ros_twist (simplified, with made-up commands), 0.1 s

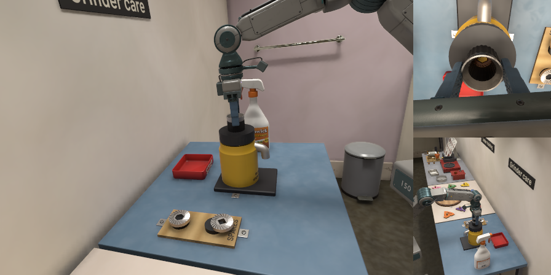R 595 -201 1104, -2 0 -100, 13 99 0, 53. Base. Camera 633 490 1320, 8 -93 -36, -99 -4 -12

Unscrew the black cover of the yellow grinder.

twist: {linear: {x: 0.002, y: 0.003, z: 0.006}, angular: {x: 0.05, y: -0.04, z: 2.10}}
gripper: {position: 0.043}
cmd_vel: {linear: {x: 0.000, y: 0.000}, angular: {z: 0.00}}
